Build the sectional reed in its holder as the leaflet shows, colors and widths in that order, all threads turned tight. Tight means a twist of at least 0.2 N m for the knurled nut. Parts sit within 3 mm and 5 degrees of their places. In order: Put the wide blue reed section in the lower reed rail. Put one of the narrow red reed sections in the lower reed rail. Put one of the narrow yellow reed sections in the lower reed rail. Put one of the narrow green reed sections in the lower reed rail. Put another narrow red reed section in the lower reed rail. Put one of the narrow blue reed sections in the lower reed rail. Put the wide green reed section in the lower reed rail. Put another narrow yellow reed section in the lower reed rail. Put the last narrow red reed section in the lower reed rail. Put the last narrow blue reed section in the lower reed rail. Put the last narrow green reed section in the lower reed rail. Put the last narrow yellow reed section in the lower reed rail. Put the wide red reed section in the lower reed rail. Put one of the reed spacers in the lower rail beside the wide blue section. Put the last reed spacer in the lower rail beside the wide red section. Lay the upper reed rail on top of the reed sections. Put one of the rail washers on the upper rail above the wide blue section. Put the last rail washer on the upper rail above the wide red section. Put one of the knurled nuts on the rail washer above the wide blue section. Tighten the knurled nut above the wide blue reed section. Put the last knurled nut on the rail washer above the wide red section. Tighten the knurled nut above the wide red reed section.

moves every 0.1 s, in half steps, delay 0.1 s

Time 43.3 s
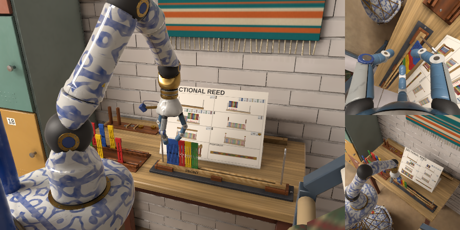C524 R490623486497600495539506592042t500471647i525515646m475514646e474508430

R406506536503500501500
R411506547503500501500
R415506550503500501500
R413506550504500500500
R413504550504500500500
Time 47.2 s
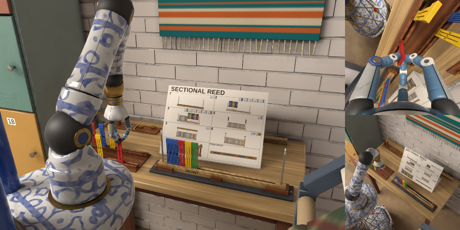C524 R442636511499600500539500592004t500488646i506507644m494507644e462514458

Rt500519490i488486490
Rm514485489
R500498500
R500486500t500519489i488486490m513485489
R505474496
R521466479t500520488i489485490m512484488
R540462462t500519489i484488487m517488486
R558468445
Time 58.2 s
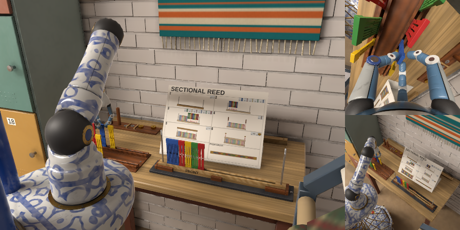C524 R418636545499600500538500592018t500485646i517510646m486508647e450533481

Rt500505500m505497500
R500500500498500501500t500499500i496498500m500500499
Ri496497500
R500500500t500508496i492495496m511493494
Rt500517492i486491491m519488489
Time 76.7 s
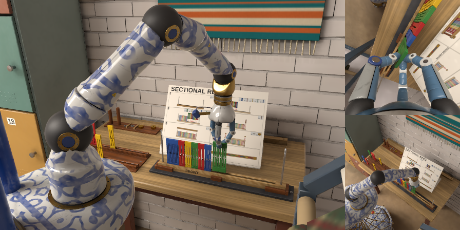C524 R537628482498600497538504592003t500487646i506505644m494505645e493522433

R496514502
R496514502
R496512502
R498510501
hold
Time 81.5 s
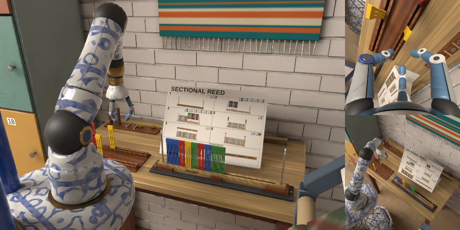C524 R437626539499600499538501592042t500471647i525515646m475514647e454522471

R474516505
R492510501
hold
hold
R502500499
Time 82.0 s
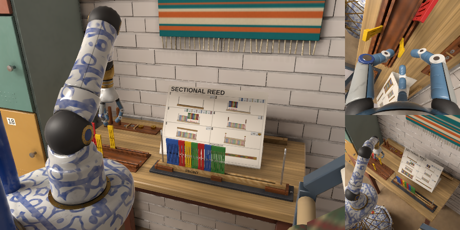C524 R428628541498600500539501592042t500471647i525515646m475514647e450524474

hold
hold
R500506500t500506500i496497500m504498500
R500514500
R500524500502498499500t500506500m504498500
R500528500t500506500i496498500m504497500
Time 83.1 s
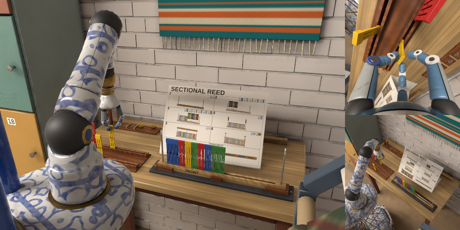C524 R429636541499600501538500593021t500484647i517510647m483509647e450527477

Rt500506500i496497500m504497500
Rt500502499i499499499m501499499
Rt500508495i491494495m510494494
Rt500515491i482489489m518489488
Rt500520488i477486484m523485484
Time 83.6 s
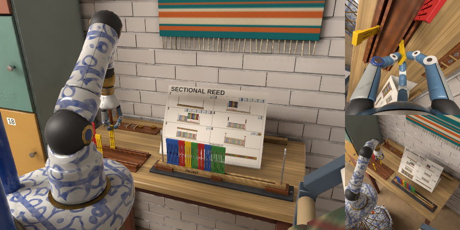C524 R429636541499600501538500593014t500488647i514509646m487508647e450527476

Ri480487486m519486486
Ri486487489m515486488
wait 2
R500484500
R504468498
R528458485i488486490m514486489
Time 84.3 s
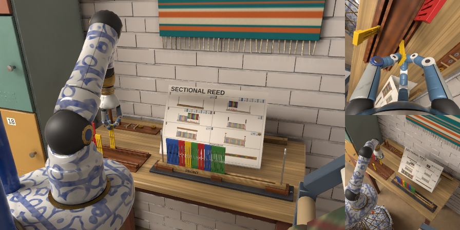C524 R429635541499600501538500593004t500489646i507508643m494508643e450526476

R554454469
R573454458
R584460453
R590462451t500520488i488486490m513485489
R591462450
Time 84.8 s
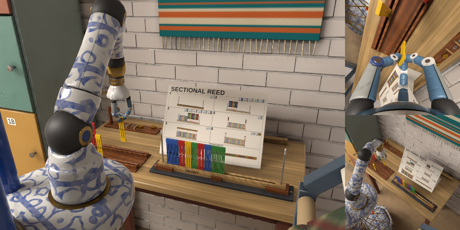C524 R444623532499600502538499593004t500489646i507507643m494507643e456516464

R590462451e530476445
R590462451i489485490m512484489
R591462450
R590462451
R590462452
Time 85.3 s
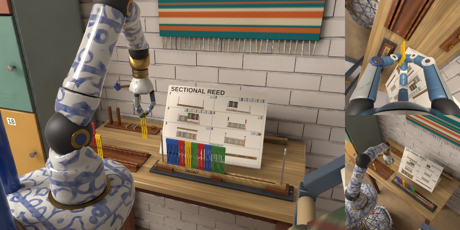C524 R469612518499600502538499593004t500489646i507507643m494507643e463509447

R590462451
R590462451
R588462451i490485491
R588462451
R590462452
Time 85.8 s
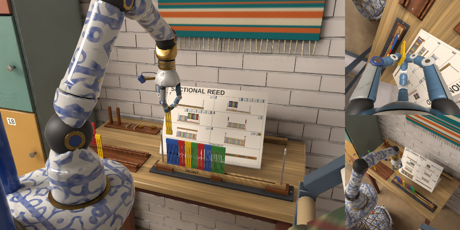C524 R494602505499600501538499593004t500489646i507507643m494507643e465505436

R592468452498502501500
R592474452
R596480450497500499500i491484491m511484489
R596486450496500500500
R597494452e550526490
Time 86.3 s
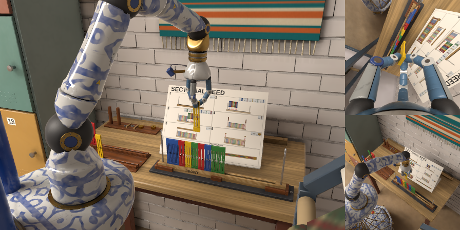C524 R520593491498600500538500593004t500489646i507507643m494507643e472507431

R595508453496500500500e556530492
R586534457496500500500t500521487i492485492m510484490
R570562466
R544586480497502499500
R519602489
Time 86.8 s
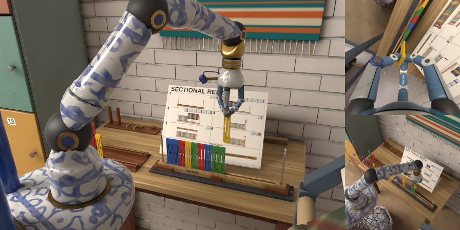C524 R544600479497600497538504592004t500489646i507507643m494507643e486516430

R504602498
R498594501
R496568502i493484492m509483490
R498542501
R498520501
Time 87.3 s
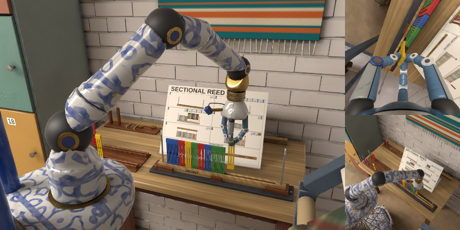C524 R547625477497600496539505592004t500489646i507507643m494507643e495524433

hold
Rt500522486i494485493m509483491
hold
R500500500
R497504503500502500500
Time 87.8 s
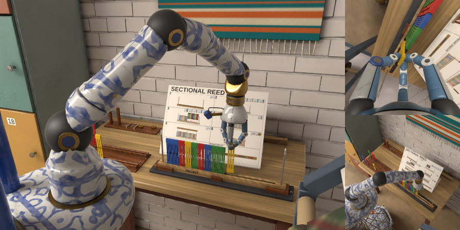C524 R547627477497600496539505592004t500488646i507506644m494506644e495525433

R495510504499504503500
R495514504
R497516503500502500500t500523486i495485494m507483491
R496514502
R496512502
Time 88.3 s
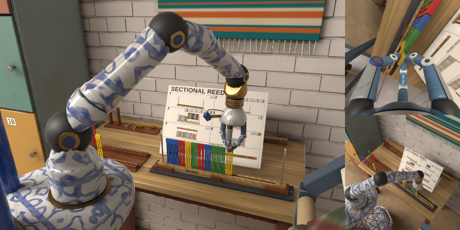C524 R546630478496600496541506591004t500488646i508506644m494506644e496526434

R496512502
R497512499
hold
hold
hold
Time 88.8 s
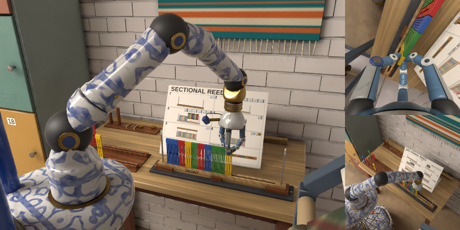C524 R545633479497600496541505591004t500488647i508506644m494506644e497527435

Rt500518490i494493496m507490494
Rt500506497i499496499m502495498
Rt500499500i501500500m499500500
Rt500499500m499500500
Rt500499500i502501500m498501500
Rt500498499i503501500m498501500
Rt500494500i507503501m493503501
Rt500487499i514506502m485506502
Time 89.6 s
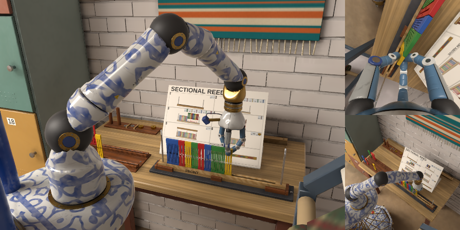C524 R545633479496600496541505591009t500485647i509507644m493508644e497527435

Rt500486500i514507502m484506502
Rt500491500
Rt500497500
hold
hold
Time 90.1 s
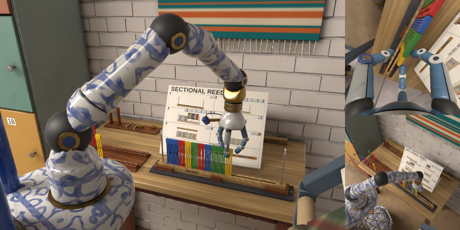C524 R545633479496600496541505591041t500471647i524515646m476514646e497527435

hold
hold
hold
R500496500
R500486500
R496472502
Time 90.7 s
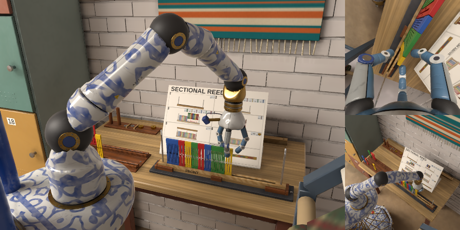C524 R545632479496600496541505591042t500471646i525515646m476514646e496527435

R478452501
R457444502
R427462503
R403488504e451456489
R392500505499498503500
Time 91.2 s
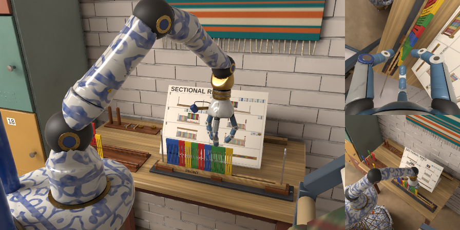C524 R533622479497600496541505591042t500471646i525515646m475514646e488518433

R389502507
R390502508
R391502512
R392502518
R393502525
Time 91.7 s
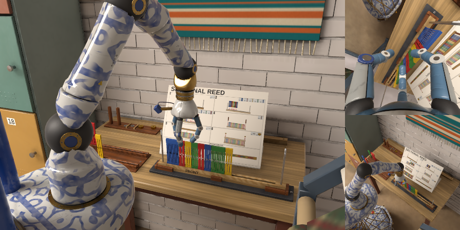C524 R503623482497600496541505591042t500471646i525515646m475514646e473508432

R393502531500498500500
R397502534
R399502539
R402504545503500501500
R401504547
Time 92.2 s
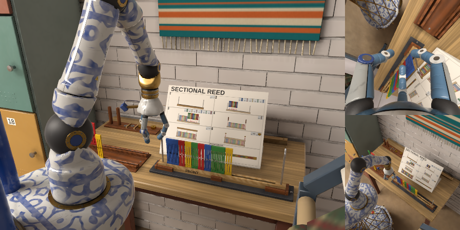C524 R474624491497600496540505592042t500471646i525515646m475514646e462504437

R401502549
R403502548503498501500
R403502548
R403502548e483514541
R403502548502500499500e481516541
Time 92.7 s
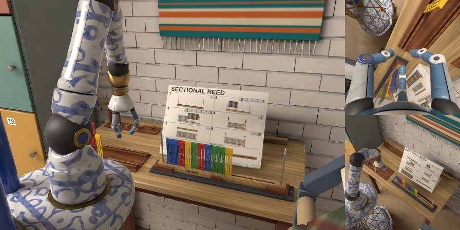C524 R446624505498600497539503592042t500471646i525515646m475514646e455505446

R403502548
R401504547503500501500
R401504549504498500500
R403502548
R403502548
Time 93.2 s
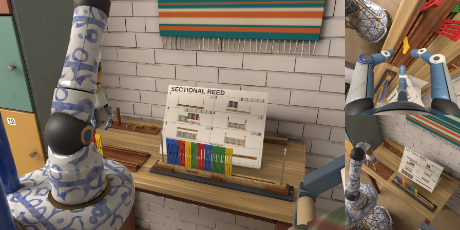C524 R419625518499600499539502592042t500471646i525515646m475514646e447511460

R405502547503500501500
R409502546
R418504542504500500500
R446512527
R475518512
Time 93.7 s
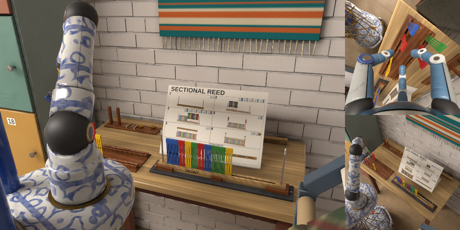C524 R394626530499600500539500592042t500471646i525515646m475514646e434520472

hold
hold
R500500500
hold
Rt500502500i498499500m501499500
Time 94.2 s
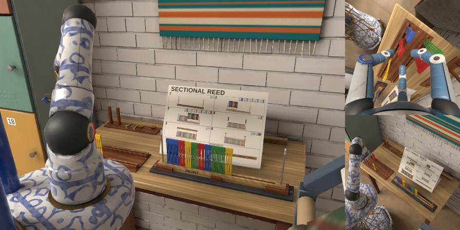C524 R392629531499600501539500592042t500471646i525515646m475514646e432522474

R502506499t500505500i497497500m503498500
R502514499i497497500
R500522500t500505500i496498500m503498500
R500528500t500505500i496498500m503498500
R500524500t500505500i496498500m503498500
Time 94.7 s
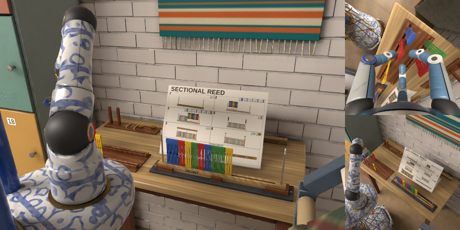C524 R392632531499600501539500592032t500477646i521512646m479512646e432523475

R500516500t500505500i496498500m503498500
R500508500t500505500i496498500m503498500
Rt500505500i496498500m503498500
Rt500505500i496498500m503498500
Rt500505500i496497500m503498500
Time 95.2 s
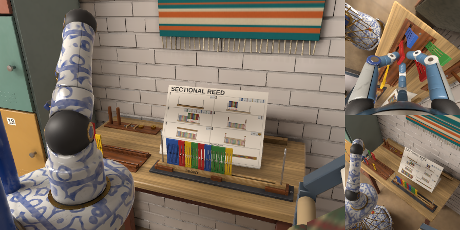C524 R392636531499600501539500592019t500485646i515509646m483510646e432525477

Rt500505500i496497500m504498500
Rt500499500i500499500
Rt500504498i495497497m505497498
Rt500512493i486491491m513492492
Rt500519489i478487485m519488487
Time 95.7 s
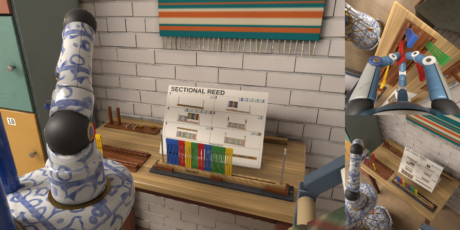C524 R392636531498600501539500592013t500487647i513508646m487508646e432525477

Rt500519489i479486485m518488487
Ri483487487m516488488
Ri486487489m515488489
hold
Rm514488490
R500498500
R500486500
R506472499
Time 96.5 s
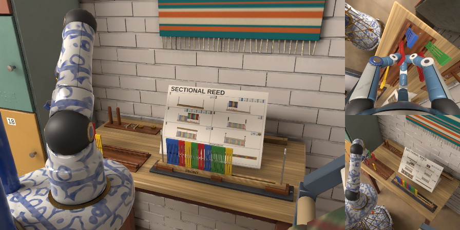C524 R392635531498600501539500592004t500489646i505507643m493507643e432525477

R532464492
R561462485e541470470
R585466479e552466465
R599472477
R601476476
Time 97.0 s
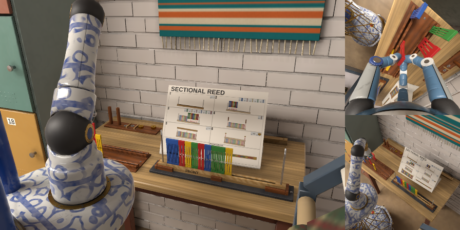C524 R407626528498600501539499592004t500489646i505507643m493507643e440518470

R603476475497500499500
R603476475i487486488m513488489
R601476476
R601476476
R601476476
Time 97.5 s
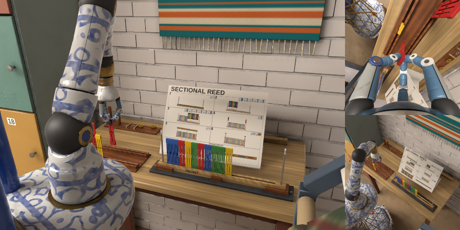C524 R436619521499600501538500592004t500489646i505507643m493507643e451510457

R603478475
R603478475
R603476475
R601476476500500500500t500519489i487485489
R601478476
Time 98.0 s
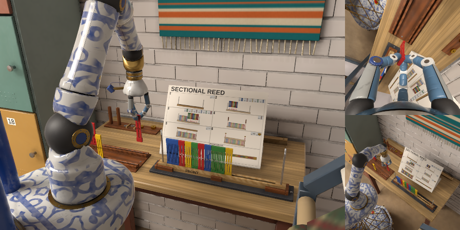C524 R464613514499600501538500592004t500489646i505507643m493507643e459506446

R603478475
R603476475e532506479
R601476476
R603478475i488485489m512487490
R600478474
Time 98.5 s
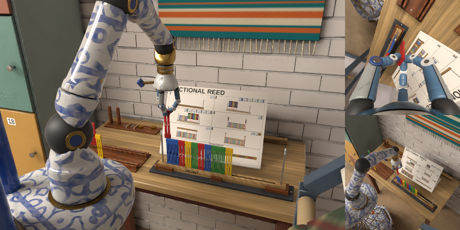C524 R493607507498600501538500592004t500489646i505507643m493507643e467507440

R600478468
R598476464497500499500
R596476459
R593478453
R591478448498500501500
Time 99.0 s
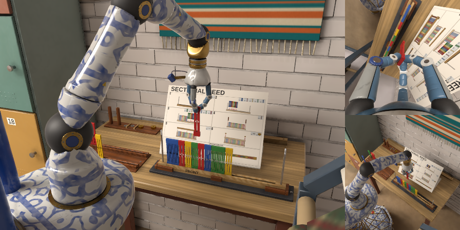C524 R520600497498600500538501592004t500488646i505507643m493507643e475510436

R588478442
R587482441497500499500
R584488438495500498500
R577516443e541528484
R565546451
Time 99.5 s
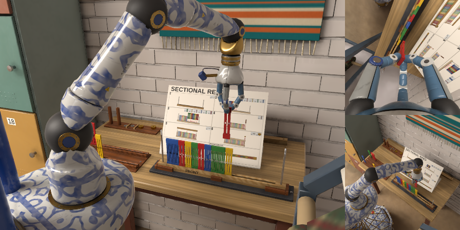C524 R544596481498600497538503592004t500488646i505507643m493507643e484515432

R542576468i489484489m511486490
R520596486
R505600498
R499592498
R497566499
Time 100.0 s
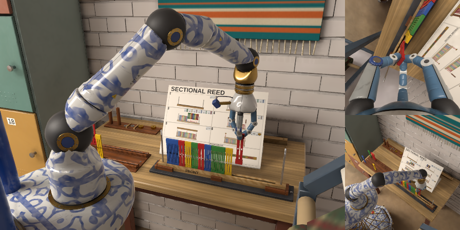C524 R553619475498600497538504592004t500488646i505506643m493506643e495524430

R498538501500500500500
R498518501
hold
R498500501
hold
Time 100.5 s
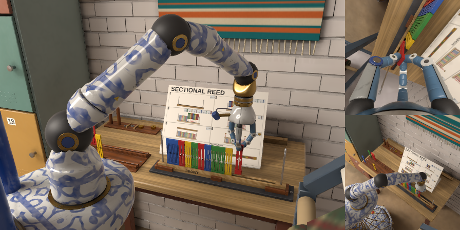C524 R553627475498600496538504592004t500488646i505506643m493506643e498528432

R498500501
R495504504499500498500
R492508506
R490512507t500520488i490484490
R493514503
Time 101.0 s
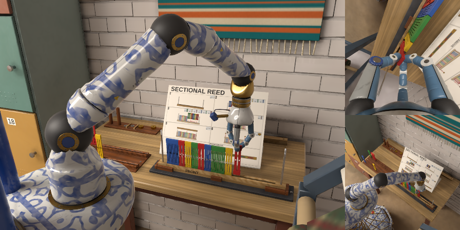C524 R551628476499600496538504592004t500488646i505506643m493506643e497527432

R495516502
R495516502
R496514502
R498512501
hold
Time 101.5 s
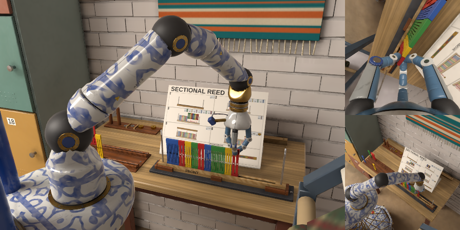C524 R550633477499600496538504592004t500488646i506506643m493506643e498528433

Rm510487491
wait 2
Rt500511495i494493496m505493496
Rt500499500i499500500m501500500
Ri501500500m499500500
Rt500499500i502501500m499501500
Rt500499500i502501500m498501500
Rt500498500i503501500m497501500
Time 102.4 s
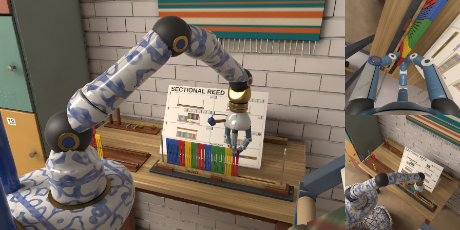C524 R550633477499600496538504592007t500486647i507508644m492507643e498529434

Rt500490499i511504501m489505501
Rt500485499i516506502m484507502
Rt500488500m487506503
Ri509504502m492503502
hold
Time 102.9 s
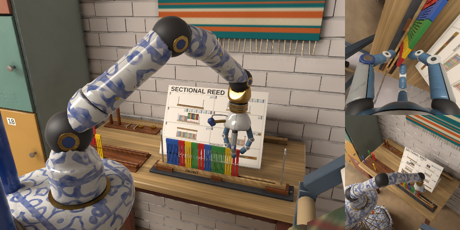C524 R550633477499600496538504592036t500472646i520513645m478514645e498529434

hold
Ri501500500
Ri501500500
hold
hold
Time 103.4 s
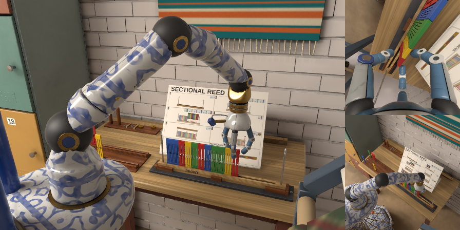C524 R550633477499600496538504592041t500471646i524515646m476514646e498529434

R500492500
R500480500
R491464500
R475446503
R447450504
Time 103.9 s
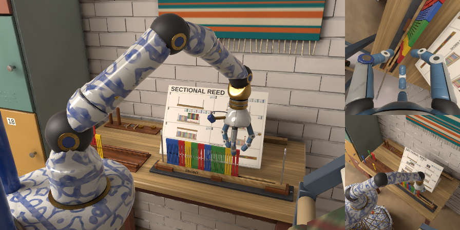C524 R549629477499600496538504592042t500471646i525515646m476514646e496526433

R417474507
R400494508
R396500508e451460494
R394502509e452464495
R395502510e452468500
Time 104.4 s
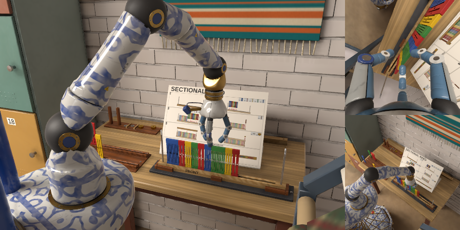C524 R527622479499600496538504592042t500471646i525515646m476514646e483513431

R395502515
R396502517
R395502521
R398502527
R400502530
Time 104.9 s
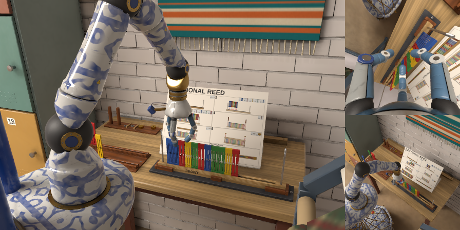C524 R498623483499600496538504592042t500471646i525515646m476514646e469506433

R401502534501500502500
R401502538
R404502541
R406502545
R406502545503500501500
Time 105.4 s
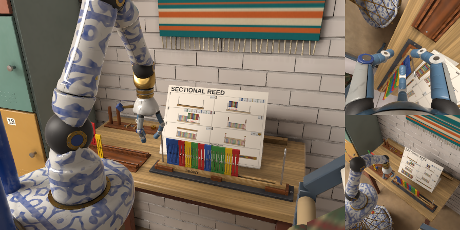C524 R470624493499600497538503592042t500471646i525515646m476514646e459504438

R406502545
R406502545
R407502547
R405502547e483516541
R404502546503500501500e482518543
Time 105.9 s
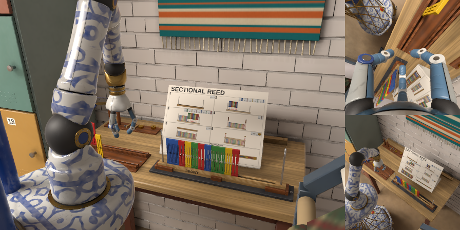C524 R444624505499600497538503592042t500471646i525515646m476514646e453506448

R406502545
R406502545503500501500
R407502547
R407502547
R406502545503500501500
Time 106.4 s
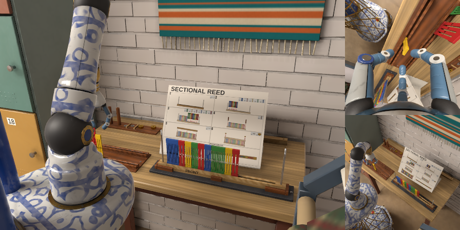C524 R417625518499600498539502592042t500471646i525515646m476514646e445512461

R404502546
R404502546
R410504543503500501500
R415502541
R435506532
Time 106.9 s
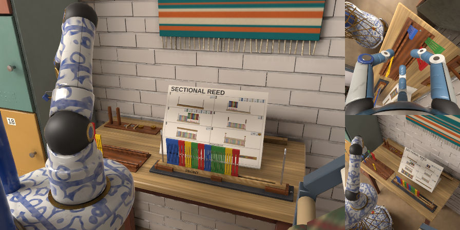C524 R391626531499600499539502592042t500471646i525515646m476514646e432522474

R464516518503500501500
R488516508
hold
hold
R502500499
